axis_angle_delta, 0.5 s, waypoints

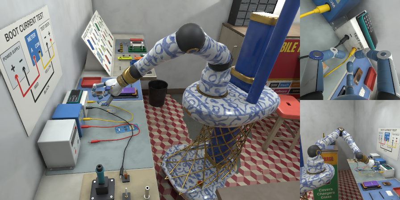R 621 -181 71, 76 -24 -61, 1 -92 39, 26, tips 0 -21 133, 18 11 132, -18 10 133. Base. Camera 742 639 622, -37 -74 -56, -91 42 5

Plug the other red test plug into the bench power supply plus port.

position: 2.0 17.5 0.2; rotation: 0.23 0.83 0.50 13.2; gripper: 2.6; thumb: 0.0 0.0 0.0; index: 0.0 0.0 0.0; middle: -0.1 0.0 0.0
base: 0.0 0.0 0.0
